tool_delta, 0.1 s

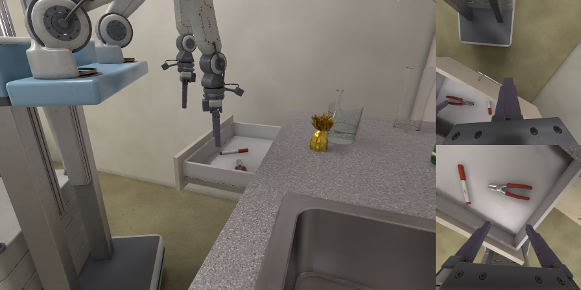R -9 308 818, 3 100 2, 8 2 -100, 80. L -145 251 1063, -9 99 -6, -24 3 97, 0. Camera 1128, -1 38 93, 100 2 0

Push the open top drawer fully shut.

R477549486498498509500 L500499575498498511501
